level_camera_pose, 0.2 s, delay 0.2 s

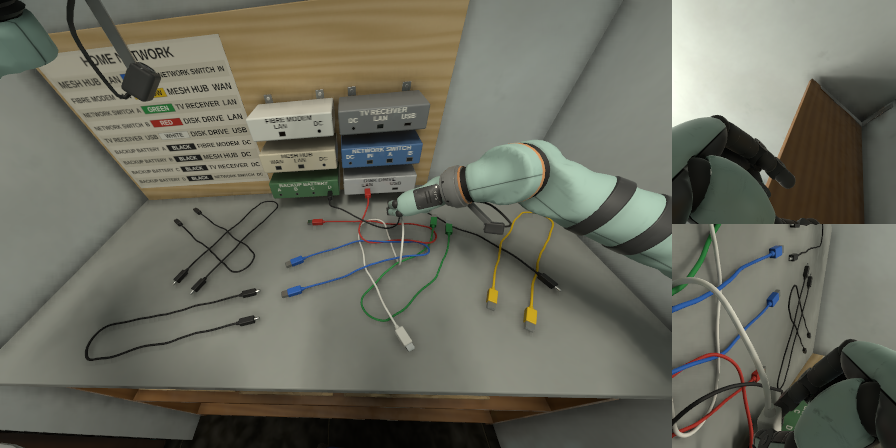R 98 311 349, -18 69 70, -97 0 -24, 4, tips 13 28 104, 13 52 105, 6 38 53. L -76 -86 292, 39 -21 90, -79 42 44, 16, tips 13 -19 104, 13 -59 105, 5 -36 62. Base. Head 17 27. Camera 414, -6 70 71, 100 9 0
R525578337482569570403500476004t500500500i500500500m500500500 L481478323539479590421542544016t500500500i500500500m500500500 B500500500 E500500

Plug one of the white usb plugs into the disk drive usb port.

R529583349501568573400499502000t501510497i501489497m500499501
